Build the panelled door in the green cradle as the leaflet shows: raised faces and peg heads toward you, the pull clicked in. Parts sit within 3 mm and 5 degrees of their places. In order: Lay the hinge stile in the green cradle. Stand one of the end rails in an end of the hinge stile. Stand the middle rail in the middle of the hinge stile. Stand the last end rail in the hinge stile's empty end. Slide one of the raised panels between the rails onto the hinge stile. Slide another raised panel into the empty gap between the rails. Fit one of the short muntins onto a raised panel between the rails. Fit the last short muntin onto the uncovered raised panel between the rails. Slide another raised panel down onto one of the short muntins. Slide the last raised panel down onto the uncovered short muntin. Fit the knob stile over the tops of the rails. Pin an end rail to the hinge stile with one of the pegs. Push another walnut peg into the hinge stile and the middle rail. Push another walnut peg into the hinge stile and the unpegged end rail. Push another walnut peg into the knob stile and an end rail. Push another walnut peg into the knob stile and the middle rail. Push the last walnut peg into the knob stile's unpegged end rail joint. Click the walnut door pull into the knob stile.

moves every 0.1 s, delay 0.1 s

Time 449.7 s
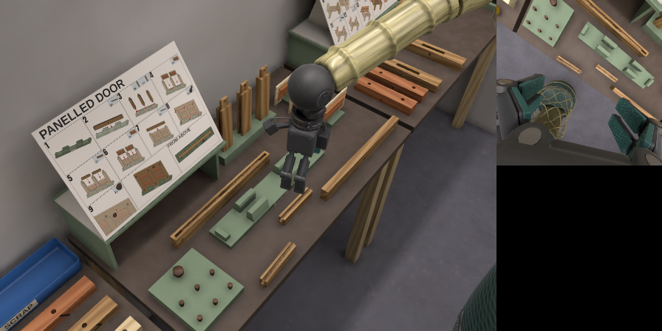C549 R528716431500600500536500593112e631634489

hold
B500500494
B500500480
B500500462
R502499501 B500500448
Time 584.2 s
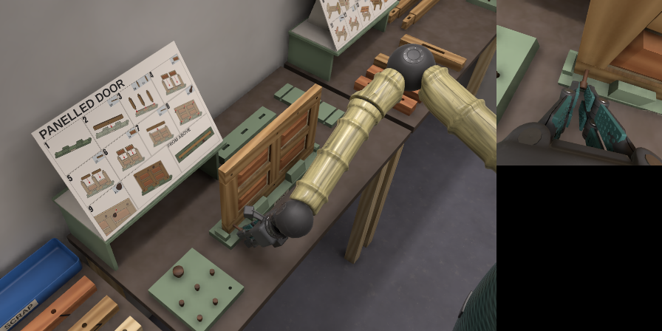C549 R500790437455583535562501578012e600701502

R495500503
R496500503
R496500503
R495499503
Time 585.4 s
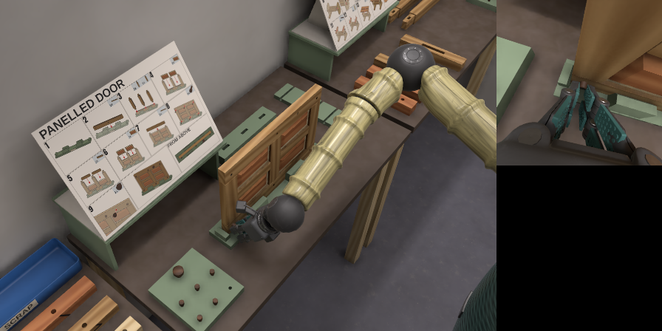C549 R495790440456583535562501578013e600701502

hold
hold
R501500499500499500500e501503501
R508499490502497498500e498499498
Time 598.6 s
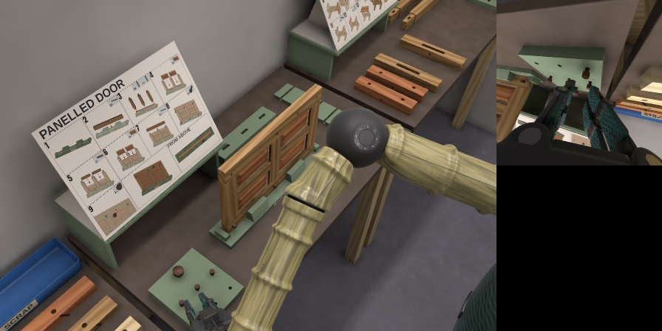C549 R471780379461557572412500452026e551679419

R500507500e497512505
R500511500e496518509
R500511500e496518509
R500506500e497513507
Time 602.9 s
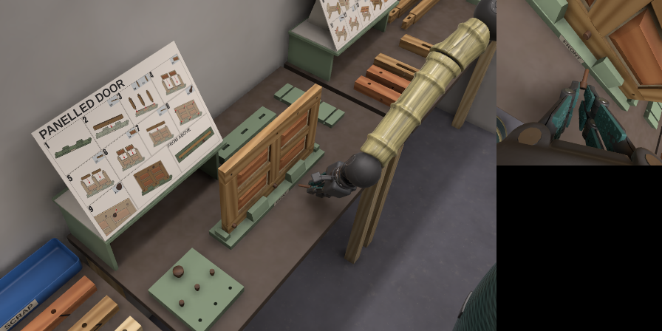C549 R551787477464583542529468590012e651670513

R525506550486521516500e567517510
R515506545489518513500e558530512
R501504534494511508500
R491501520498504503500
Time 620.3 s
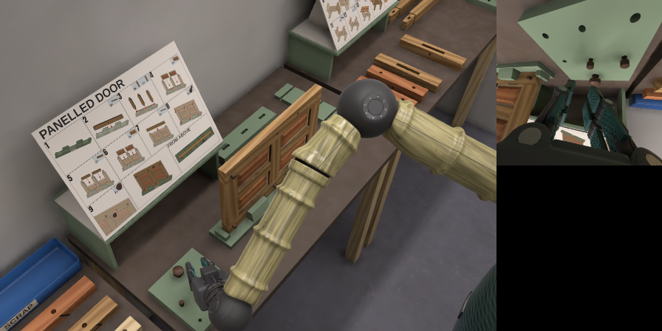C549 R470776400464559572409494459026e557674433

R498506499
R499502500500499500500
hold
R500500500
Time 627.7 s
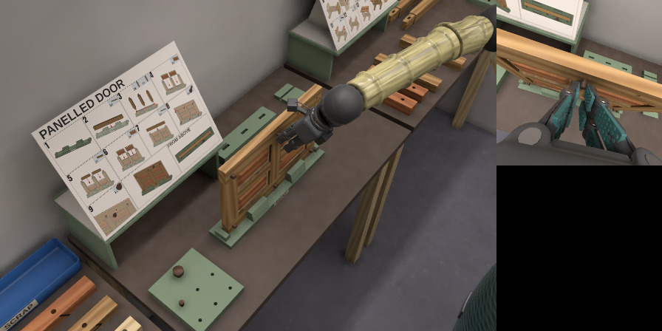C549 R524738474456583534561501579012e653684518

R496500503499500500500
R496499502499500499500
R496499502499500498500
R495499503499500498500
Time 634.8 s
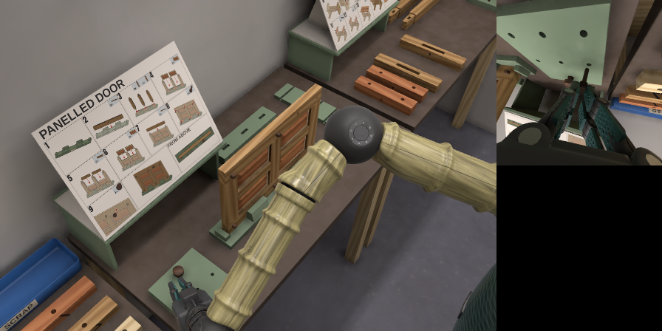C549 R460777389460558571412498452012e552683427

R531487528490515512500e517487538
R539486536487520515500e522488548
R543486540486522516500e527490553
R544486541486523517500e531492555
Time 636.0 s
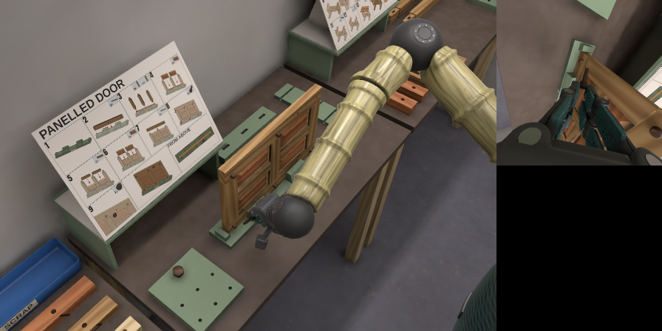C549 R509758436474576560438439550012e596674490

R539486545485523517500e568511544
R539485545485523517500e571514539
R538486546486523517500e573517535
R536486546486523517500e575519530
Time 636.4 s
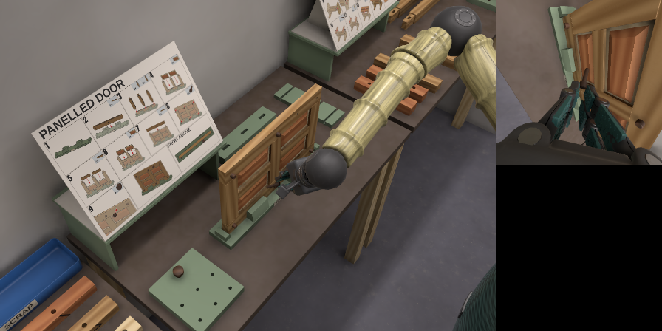C549 R526752455472581551477443579012e626679509

R535486546486523517500e577521525
R535486546486522517500e578523519
R535486547486522517500e578525514
R535486547485522517500e577525508
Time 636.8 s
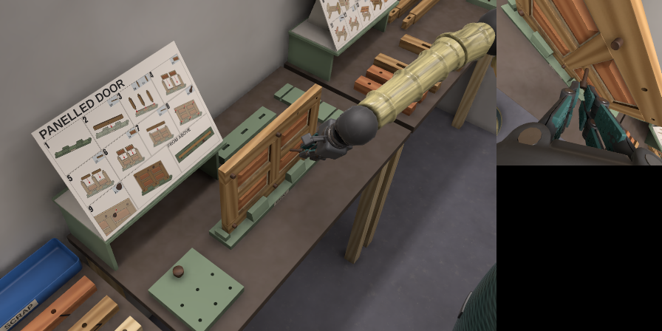C549 R542746476467584543519461590012e660688520

R533486545486522517500e573525503
R532487544487521516500
R523489537490517513500
R509492527494510508500
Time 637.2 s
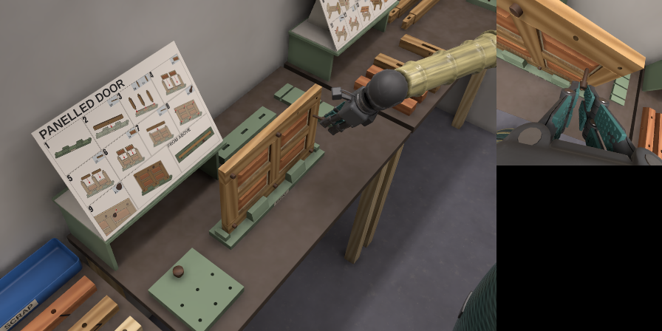C549 R557740496459583537555490583012e691699522

R499497516497505504500
R497499507
R499499502500501500500
hold
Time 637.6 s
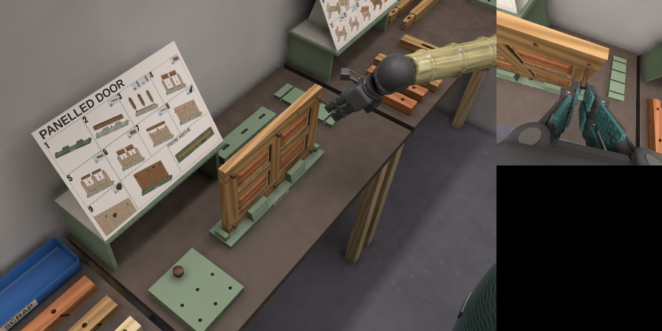C549 R559738504456582536563500578012e699702521

R499500499
hold
hold
hold
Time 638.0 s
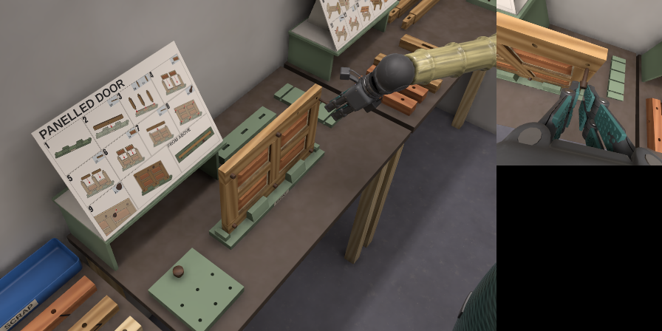C549 R559738505456582536564500577012e699702521

hold
hold
R499500499
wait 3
R499499500
R497498501500500501500
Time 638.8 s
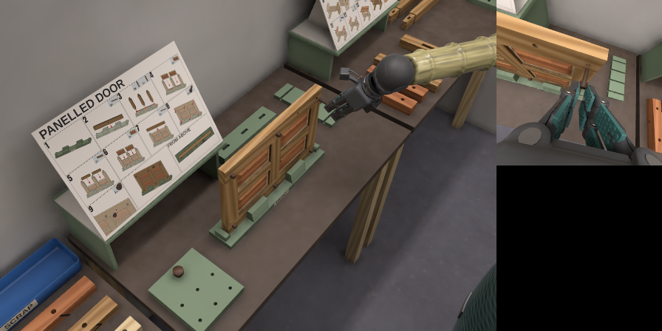C549 R559738505456582536564500577012e698702521

R496498502
R496499502
R496499502
R496499503
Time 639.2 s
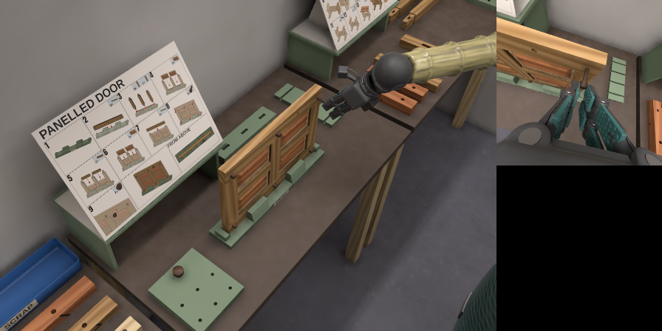C549 R557738506455582536564501577012e698701521

R495499503
R496500503
R496500503
R496499503
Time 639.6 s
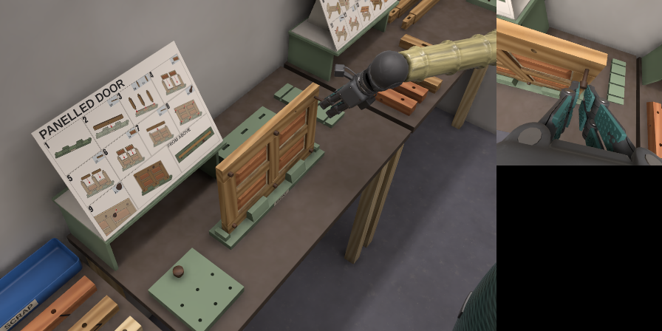C549 R555738507455582536564501577012e696701521

R496499503
R495499503
R495500502500500500500
R496500502
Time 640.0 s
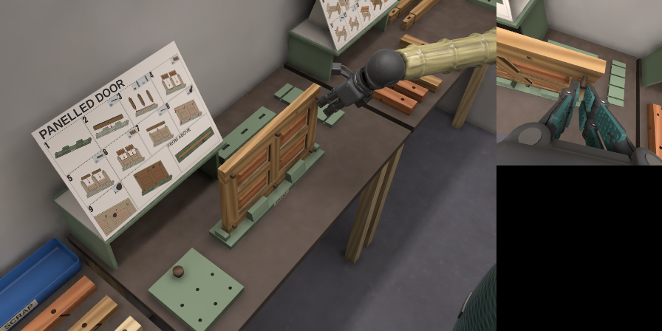C549 R553738509455582536564501577012e694700522

R496499503e496503501
R496498503499500499500
R496499502499500498500
R496499502499500498500
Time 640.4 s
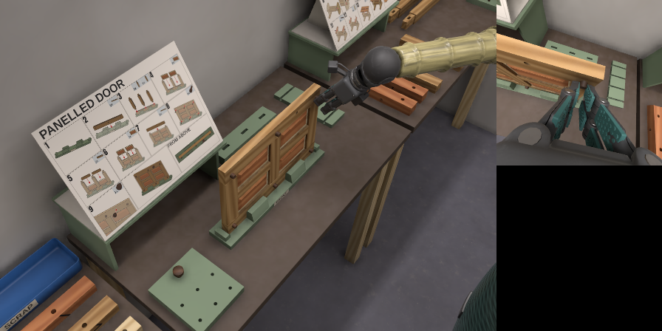C549 R551738510457583535563501577012e692701522

R496498503499500499500
R496498503499500499500
R498499501499500499500
R501500498500500500500
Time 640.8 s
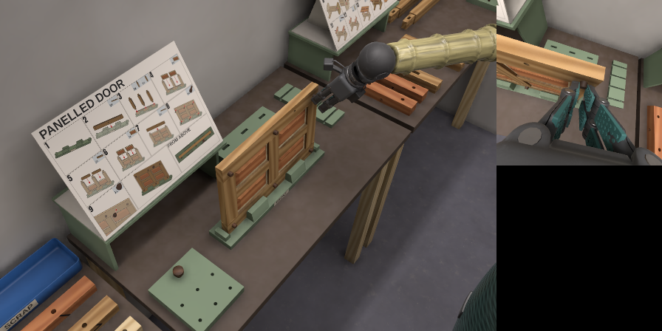C549 R550737511458585533563501577012e691700522

R503500496501500502500
R504500495502500502500
R504500496502500502500
R504500496
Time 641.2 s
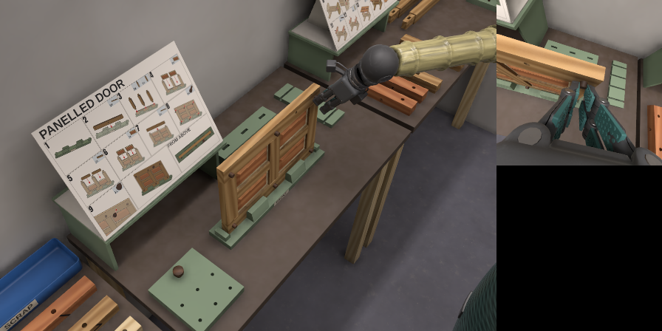C549 R551738510457583535563501577012e692700522

R503500497501500501500
hold
hold
R500499499500500500532
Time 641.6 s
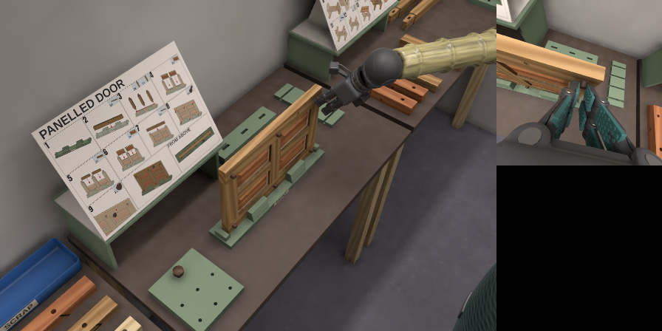C549 R552738509455582536563501577012e694701522

hold
hold
hold
R500500499
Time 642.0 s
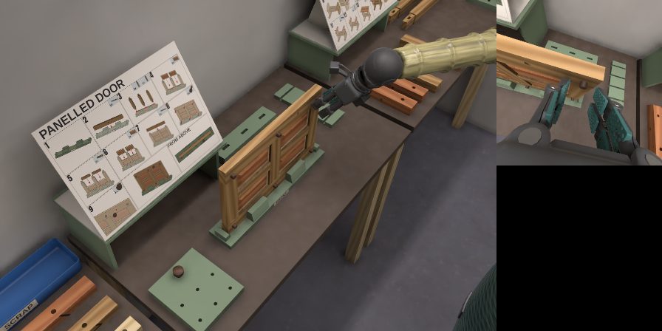C549 R552738509455582536563501577044e694701522

R505501491501499499500
R511502480502497498500
R503505467506490492500
R486511455512482486500e458485503
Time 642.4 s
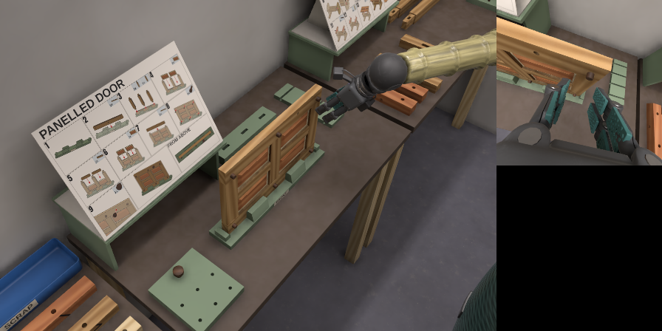C549 R556739504456582536560497580044e695701521

R474515448515478482500e437479502
R472516446515477481500e430477498
R474514446516476481500e427474493
R475515447516475481500e425475487
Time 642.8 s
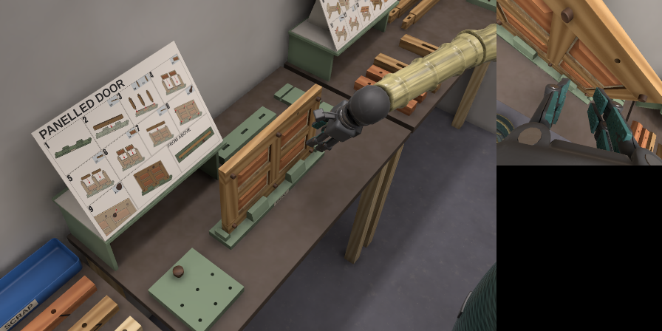C549 R545745482465584542527466590044e672692522

R471515448515476480500e423475482
R469515449515476480500e421477475
R467514451515476481500e422478469
R464515453516476481500e424482466
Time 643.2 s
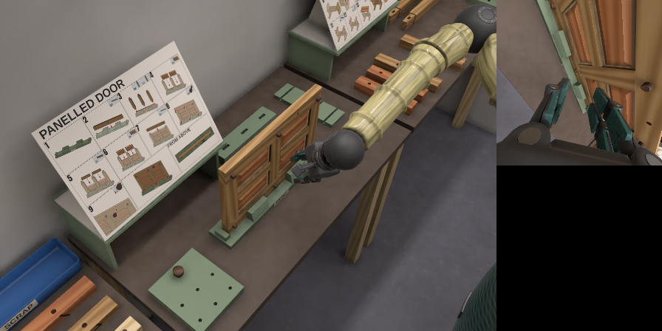C549 R533752459473582550480444581044e638681514

R461515456516475481500e426486460
R458516459515475481500e431489456
R455514462515476482500e436492454
R453514464515476482500e441495452
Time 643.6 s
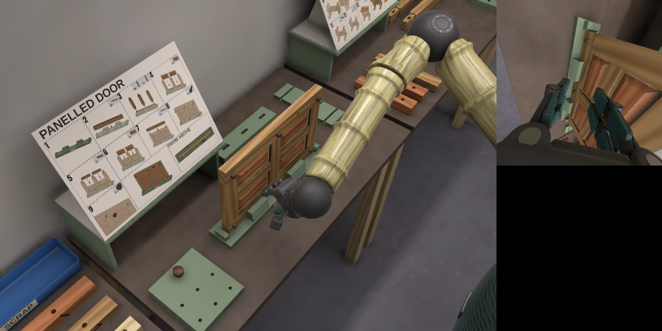C549 R515759441476576560438440551044e606675497

R450514468515476482500e447498452
R448513471515477483500e452500452
R447513474514477483500e457502452
R446513475514477483500e461505453
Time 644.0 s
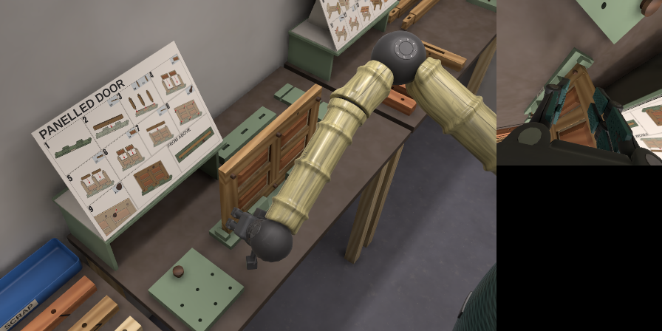C549 R493765427474569568412455512044e581674475

R446513476514477484500e465508454
R445513475514477484500e468509454
R447513477513478484500e471511455
R449512478513478485500e475512458
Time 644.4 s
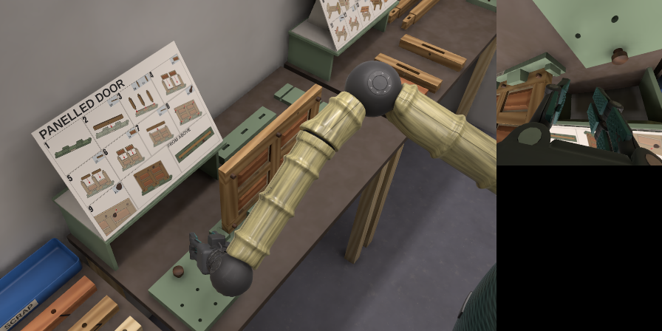C549 R470771416467562572406481473044e564677453

R462513484510483489500e482512469
R479514491505490494500e489511483
R491511497502495498500e496508496
R496505501e499504500
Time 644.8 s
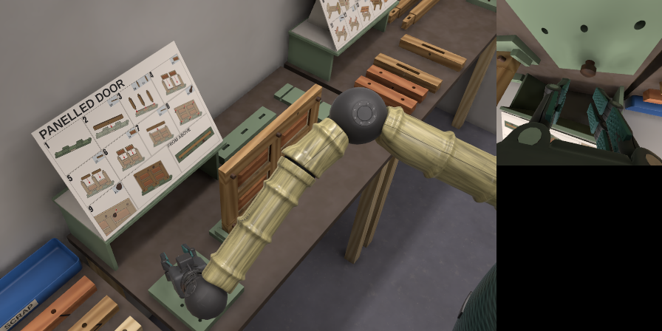C549 R456777409462558572412500453044e556683439

R499502501
hold
R500500500
hold
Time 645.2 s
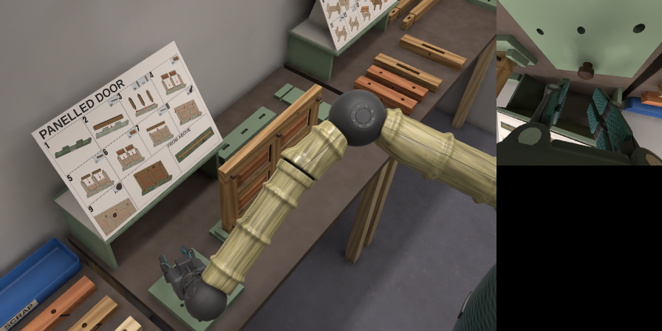C549 R455778409461558572412500452044e555684438

hold
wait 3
R501500501
hold
hold
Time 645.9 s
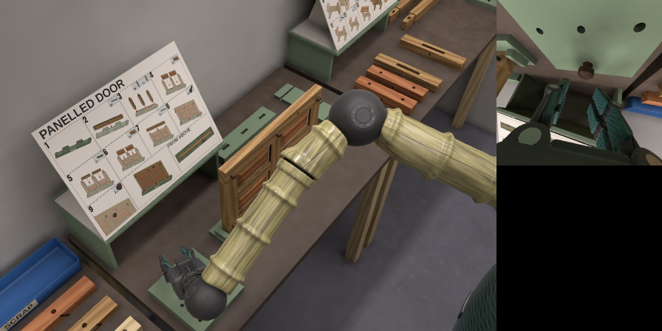C549 R456778409461558572412500452044e555684438

hold
R500505500
R500511501
R500514500
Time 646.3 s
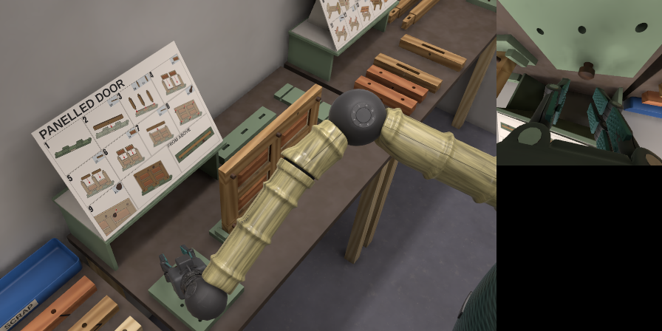C549 R456780410461558572412500452044e555685438

R500513500e497510501
R501511500
R501508501
R500505500
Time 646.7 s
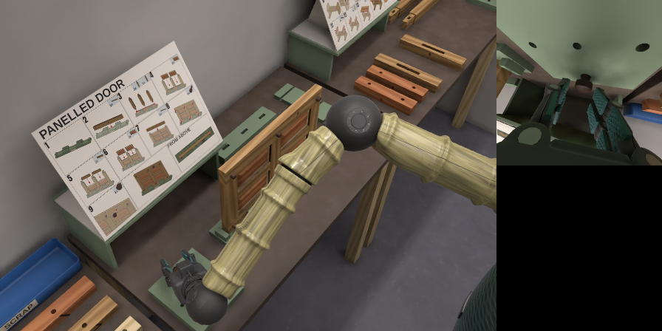C549 R456785410461558572412500452044e554688438

hold
R500501500
hold
hold
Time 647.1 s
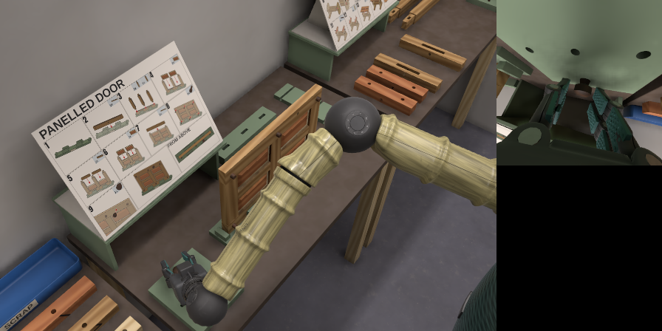C549 R456786410461558572412500452044e553689438

hold
R500500500500500499460
R500500500500500499460
R500500499500500500460
R500500499500500500468
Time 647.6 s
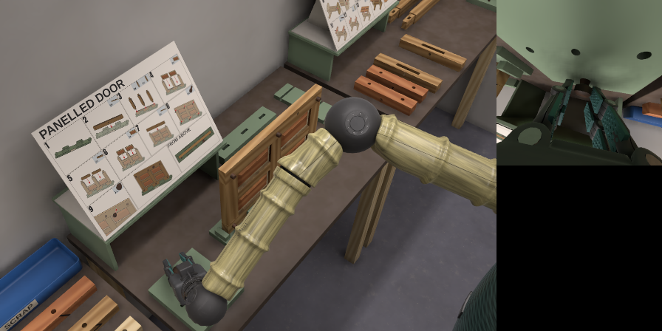C549 R456786410461558572412500452027e553689438

hold
hold
R500495500
R501485500
R503478501499501501500e506487506
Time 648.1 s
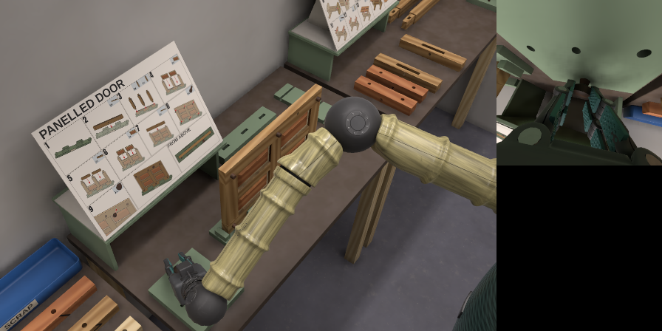C549 R456784410461558572412501452026e554686438

R505476502498502502500e507488509
R514480507495507506500e511487516
R529483514491514511500e516487526
R542484520488520516500e522488537
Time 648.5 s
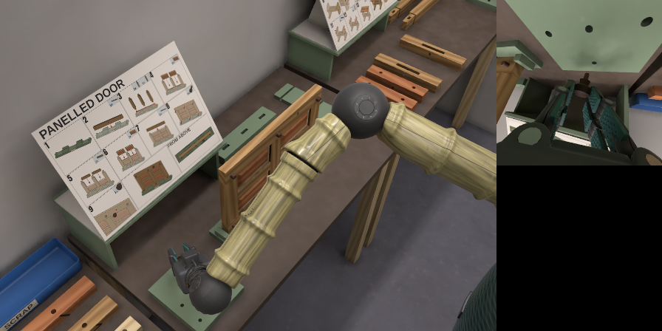C549 R462775413463560571408488463026e559681445

R549483523485524518500e527489545
R551483524483526519500e531491548
R552482525483527519500e535493549
R552482525483527519500e539496550
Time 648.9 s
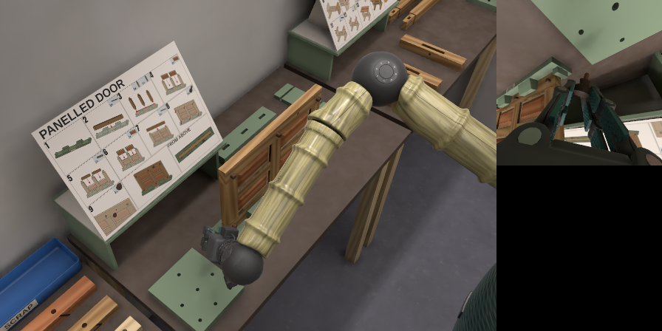C549 R481768422470566568408461498026e569677461

R551482526483527520500e543497550
R550483528483528520500e547500550
R548482531483528520500e552503550
R546481533482528520500e558506551
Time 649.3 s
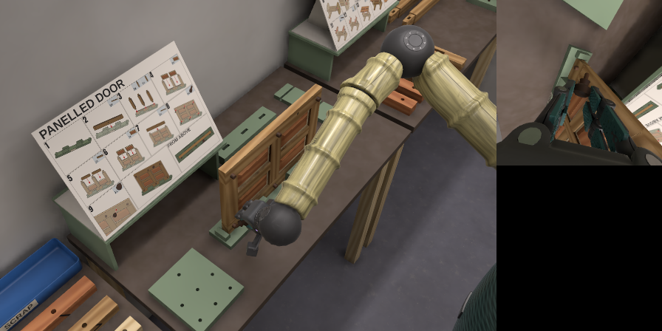C549 R506759435474576560437440549026e594676488

R545481535482528521500e563508549
R543481538482529521500e568510546
R541481540482529521500e572514542
R538481541481529522500e575518538
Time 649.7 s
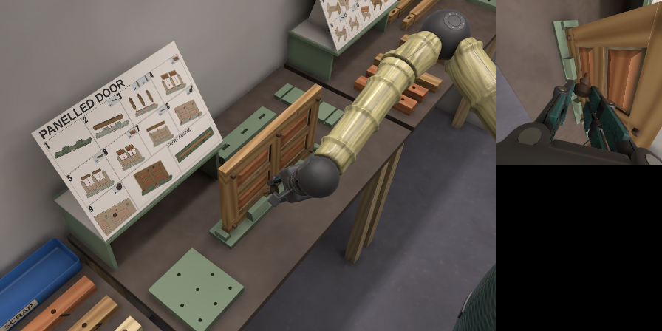C549 R522751449472582551478443579026e615679504

R536481543482529522500e577519533
R535481544482528522500e579521527
R534480544482528521500e579523521
R530480545483527521500e574523514
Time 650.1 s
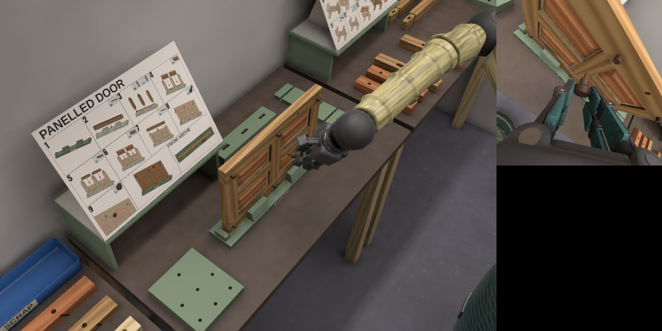C549 R539742470463584540536474589026e657689520

R523482545484525519500e566521509
R511487538488518514500e544516504
R497493526494510508500
R490499514
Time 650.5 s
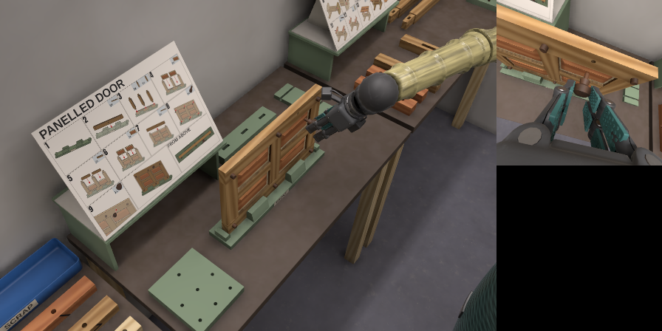C549 R545736486456582536562499579026e676696523

R492500506
hold
R500499500
hold
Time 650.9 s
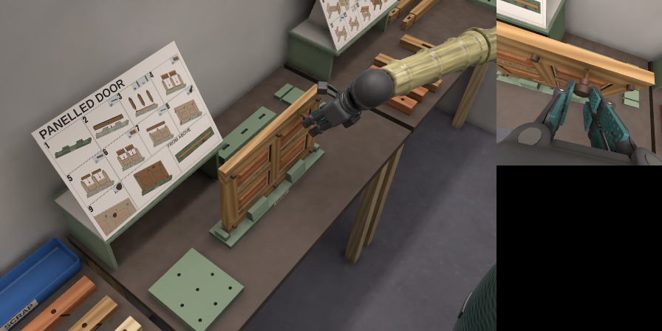C549 R543736488455582536563500578026e676696523

hold
hold
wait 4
R499500499
hold
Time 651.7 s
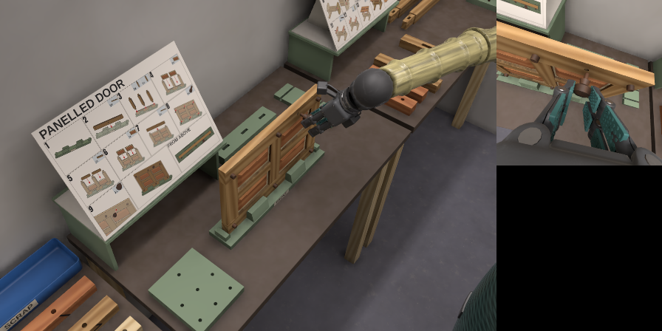C549 R543736488455582536563500578026e676696523

hold
hold
hold
R499499501499498500500
R497499502499496499500
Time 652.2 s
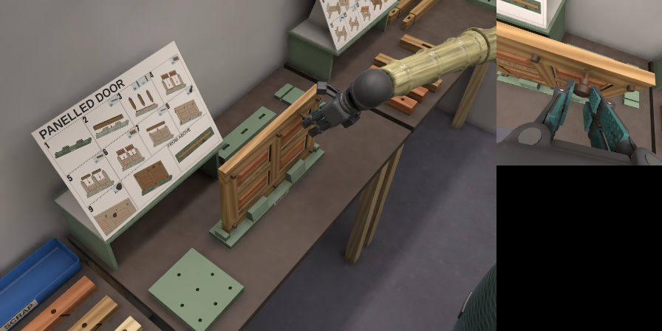C549 R542736489455582535562500578026e676696523

R496499503499497499500
R496499503
R496500503
R496500503
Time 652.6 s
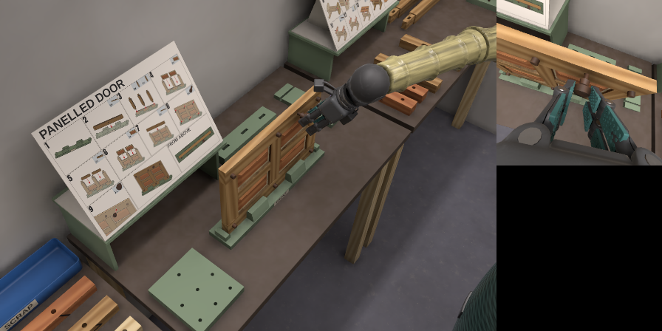C549 R541736490455583533560501580026e676696523

R496500503
R496499503
R496499503
R496499503
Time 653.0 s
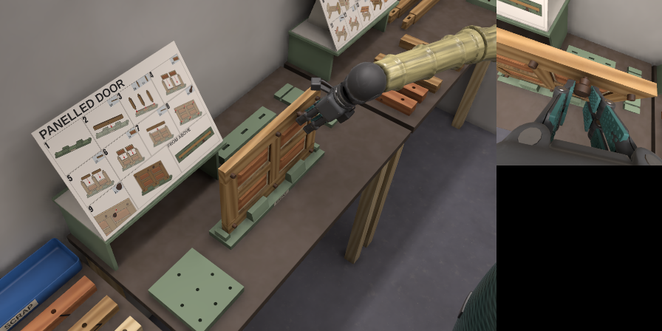C549 R539736491455583533560501580026e675696523

R495499502499500499500
R495499502
R496499503499500498500
R496499503e496503501
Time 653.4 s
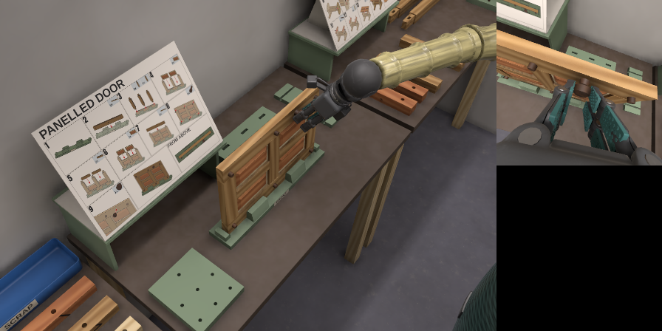C549 R537736493456584532560501580026e673696523

R496498502499500499500
R496499502499500499500
R499499500
R502500498501500501500
